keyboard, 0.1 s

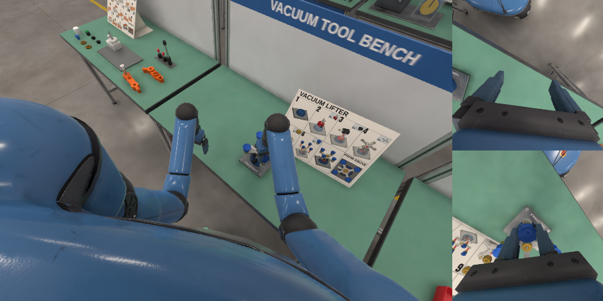R 163 702 386, 0 100 0, -98 0 -22, 36. L -139 731 460, 0 100 0, -92 0 39, 94. Base. Camera 851, 0 86 52, 100 0 0

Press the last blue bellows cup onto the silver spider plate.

R> f1 w1 x10
